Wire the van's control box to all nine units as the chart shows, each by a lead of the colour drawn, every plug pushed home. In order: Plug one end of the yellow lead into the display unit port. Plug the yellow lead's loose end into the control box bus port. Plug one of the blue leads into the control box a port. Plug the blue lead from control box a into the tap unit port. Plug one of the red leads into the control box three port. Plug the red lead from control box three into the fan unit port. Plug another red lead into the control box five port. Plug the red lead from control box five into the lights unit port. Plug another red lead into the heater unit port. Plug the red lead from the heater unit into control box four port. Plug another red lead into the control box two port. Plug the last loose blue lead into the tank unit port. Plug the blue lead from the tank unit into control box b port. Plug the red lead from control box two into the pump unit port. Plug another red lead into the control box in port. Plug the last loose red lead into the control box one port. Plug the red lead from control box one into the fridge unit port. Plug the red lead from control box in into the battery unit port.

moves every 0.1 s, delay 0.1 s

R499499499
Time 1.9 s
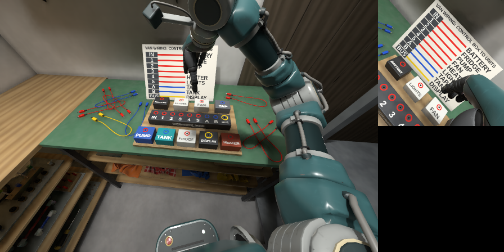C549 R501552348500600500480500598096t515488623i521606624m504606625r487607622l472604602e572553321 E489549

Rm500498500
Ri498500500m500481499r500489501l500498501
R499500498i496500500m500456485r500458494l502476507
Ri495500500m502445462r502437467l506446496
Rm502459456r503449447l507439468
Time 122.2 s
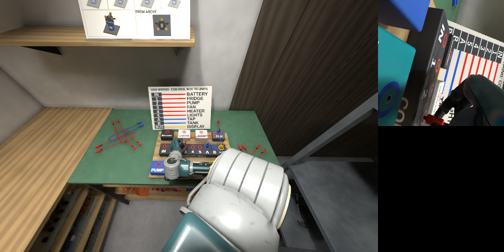C549 R494659351562553557431502573000t516537624i516558625m506545562r489543556l478542551e562622299 E446549

R501507499
R502507499
R502506499
R502506499
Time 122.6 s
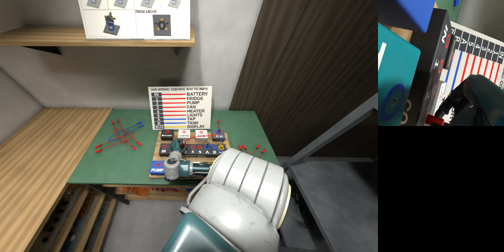C549 R494660351562553557431502573000t515537624i516558625m506545562r489543556l478542551e562622298 E446549

R501506499
R501506499
Rt506523490i505476489
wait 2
R501503499t503512496i502488496
R501500498t500501500i500500501
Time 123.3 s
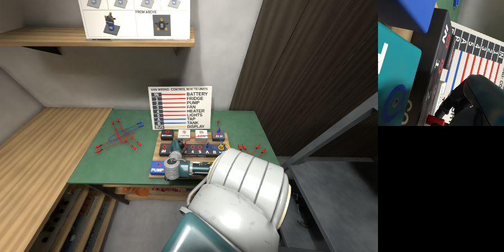C549 R494660351562553557431502573000t515537624i516558625m506545562r489543556l478542551e562622299 E446549

R501500498t500499500i500501500
R500499498t500498500i500501499
R495494494t500498500i500501499
R490486489t500497500i500502500
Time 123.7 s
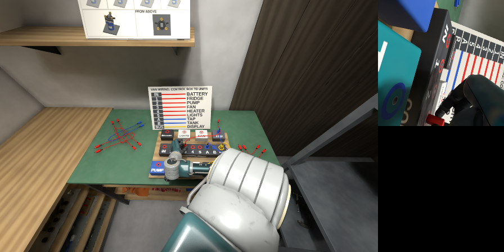C549 R494660350562554557431503573003t515535624i516561626m506545562r489543556l478542551e562622298 E446549

R488470487t500493500i499507500m500499504r500498504l500499503e491503504
R490456489500500501500t500493500i499505500r500499503e491500509
R499450497498500502500m500499508r500498507l501498506e498494512
R510451505497501503500m500500505r500500504l500499503e507488514
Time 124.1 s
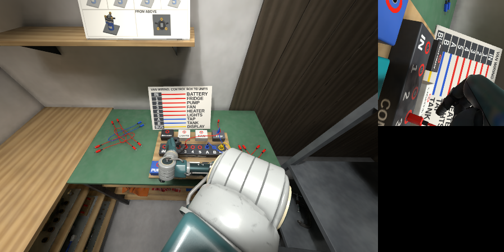C549 R489648346562554557431502573011t515529624i515566625m507544565r490542558l478541553e558624299 E446549

R522458514497501503500m500500504r500500504l500500503e520481514
R531465520497500503500m500500502r500500502l500500502
R537474524497500503500m500500502r500500502
R540482526497500503500m500500502
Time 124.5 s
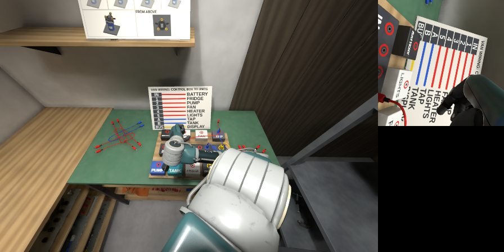C549 R498630352559560554431503573013t515527624i515567625m507544571r490541563l478540557e566616305 E446549

R541488527497499504500m500500502r500500501l501500501
R541492529497497504500m499500502r500499501
R541497531497494503500
R541500531497492503500r500499501l500499501
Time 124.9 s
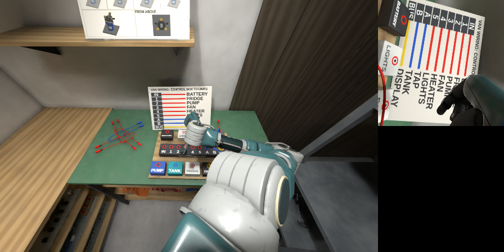C549 R515625364555566551430503571013t515527624i515567625m507543573r490541565l478540559e584602299 E446549

R542502532497491503500m500500501e522486466
R541503533497490504500e511499469
R539506534498490504500e503506478
R538509535498491503500e499507490
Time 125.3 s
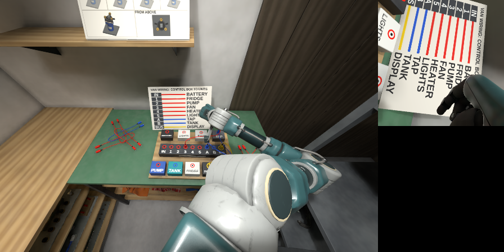C549 R533626379544572554421503561013t515527624i515567625m506543574r490540566l478539560e593596286 E446549

R536512535498491502500e499502500
R534515535499490501500e499498508
R531519534500490500500e497499513
R528523533501490500500e495499518
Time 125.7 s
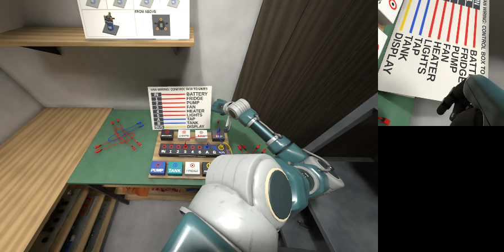C549 R549631394534575557413502549013t515527624i515567625m506543574r490540566l478539560e593597285 E446549

R523530532501490500500e494496523
R518536529501491500500e491499527
R510541523500491500500e483510526
R502545518500490500500e474521523
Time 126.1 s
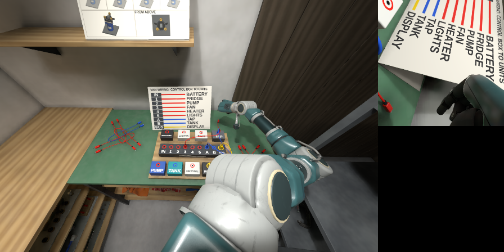C549 R560645409525575562407501536013t515527624i515567625m506543574r490540566l478539560e590596294 E446549

R494548512501492500500e469526520
R490547507501494500500e468526517
R490535503e475520513
R491522500
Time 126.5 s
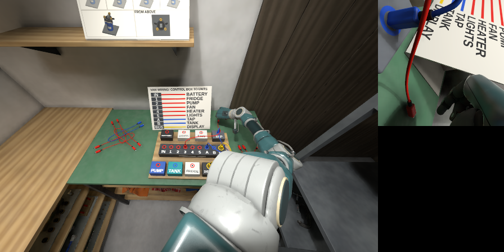C549 R559666415517575564403501525013t515527624i515567625m506543574r490540566l478539560e579606301 E446549

R495510498
hold
hold
hold
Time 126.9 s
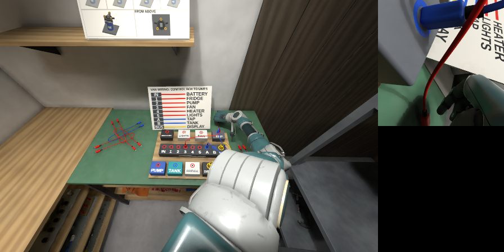C549 R557672415517574565403501525013t515527624i515567625m506543574r490540566l478539560e575609303 E446549

R500499500495500502500
R499500501490501503500
R498502502488502503500
R498505501489502503500
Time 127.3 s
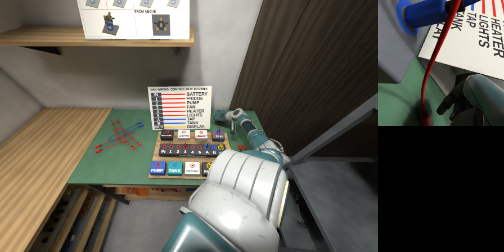C549 R556672416515581557403500525013t515527624i515567625m506543574r490540566l478539560e575607306 E446549

R499507500493501502500
R499508498
R499505498
hold
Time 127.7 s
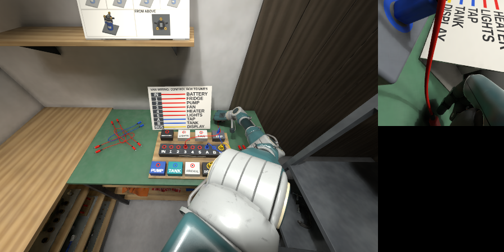C549 R556676416514586550404500527013t515527624i515567625m506543574r490540566l478539560e572606311 E446549

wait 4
R500498498
hold
hold
hold
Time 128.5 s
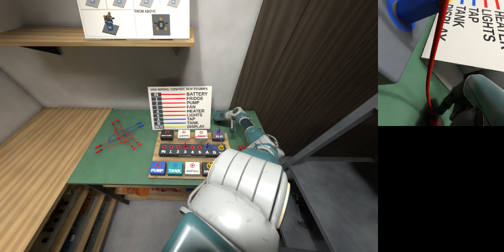C549 R556676416514586550404500527013t515527624i515567625m506543574r490540566l478539560e572606311 E446549

R499499498500501500500t500505500i500495500
hold
hold
Rt500504500i500495500
Rt500504500i500495500
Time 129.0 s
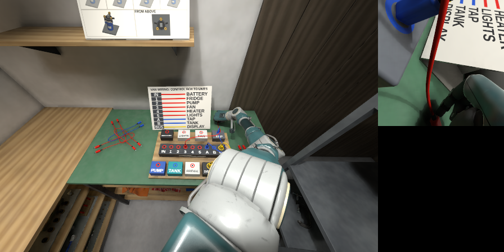C549 R556676416514586549404500527006t515532624i515562625m506543574r490540566l478539560e572606311 E446549

Rt500504500i500495500
Rt500504500i500495500
R500498499t501509497i502490497m500500499r500500499l501501499
R500493499t503519492i504481491m500500497r500500497l501501497
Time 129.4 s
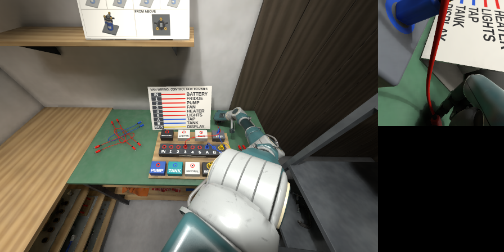C549 R556676416514586549404500527002t515534625i516558626m506543574r490540566l478539560e572606311 E446549

R500487499t504527487i506473486
R499480498i504475487m500500497r500500497l501500497
R499477498t504527489i504475488m500500497r500500497l501500498
R500484498i505475488m500500497l500500498
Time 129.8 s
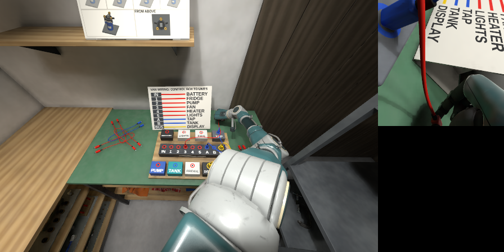C549 R556671416514586549404500527000t514536623i516556625m506543571r490540563l479540557e575604310 E446549

Rm500500497r500500497l500500498
hold
Rm500500497r500501497l500501498
hold
hold
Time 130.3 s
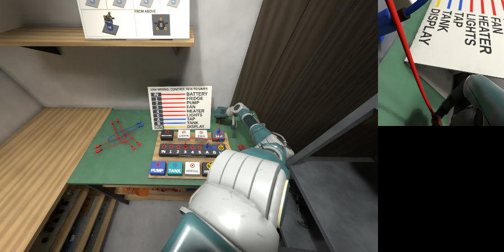C549 R556667416514586549404500527000t514536624i516557625m506544567r490540558l478540553e577602309 E446549

R501487497499502501500t505525489m500500497r500501498l500501498
R504474496497505501500e514483499
R505468495494509502500i505476489m500501498r500501499e517476501
R505468494491513504500e515476503
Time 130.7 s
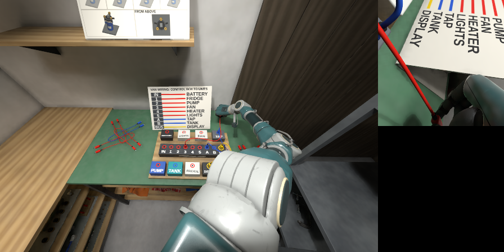C549 R558661415516587546405500532000t514536624i516557625m506544564r490542556l478541551e580599308 E446549

R505471494490515505500t505524490m500501499r500502499e513478503
R504474493490515505500
R504476491490515505500
R504476489491515506500
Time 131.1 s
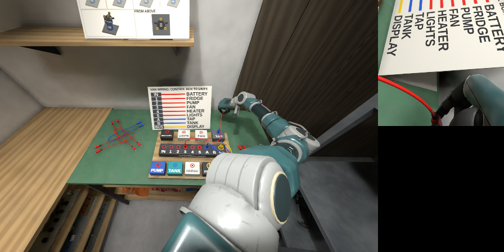C549 R560649412517594529415499552000t515536624i516557625m506545563r490543556l478541551e587589308 E446549

R503477488491515507500
R502479485491515507500e503502493
R501481483492515507500e502507490
R499483482492515508500e502509487
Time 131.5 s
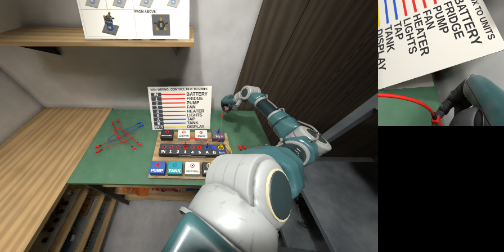C549 R561640406512598513429499570000t515536624i516557625m506545563r490543556l478541551e590586305 E446549

R497485480492515508500e500512488
R495487479493515509500
R493489479494515509500
R491491479494514509500
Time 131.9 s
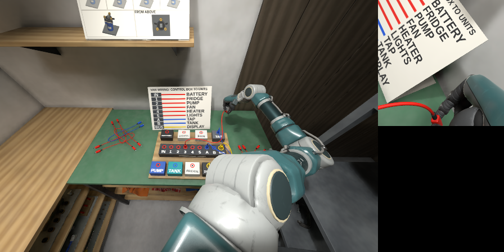C549 R560634397500600501447499585000t515536624i516557625m506545563r490543556l478541551e591591298 E446549

R488492479494514510500
R486493480495515510500
R484494482496515510500
R483495483497515510500
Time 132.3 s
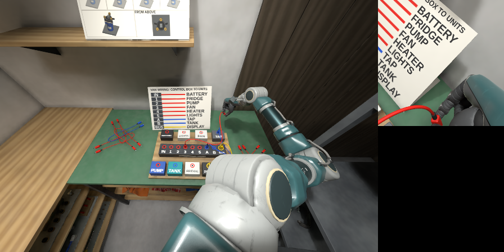C549 R554630388485599495467500594000t515536624i516557625m506545563r490543556l478541551e593594291 E446549

R481495485497515511500
R479496486497514511500
R478497488498514511500
R477499490499515511500
